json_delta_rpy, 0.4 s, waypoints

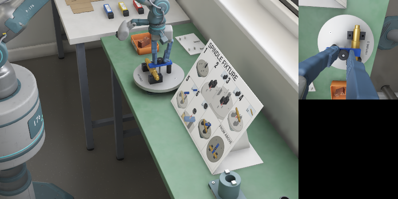R 587 305 117, 0 -1 -100, -98 -18 0, 25. Base. Camera 756 -1378 1235, -9 78 -62, 99 12 0

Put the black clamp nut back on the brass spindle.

{"arm": {"position": {"x": 4.5, "y": 10.5, "z": -2.7}, "rotation": {"roll": 0.4, "pitch": -0.3, "yaw": -54.7}, "grip": 0.00}, "base": {"forward": 0.0, "left": 0.2, "turn_left": 0.0}}
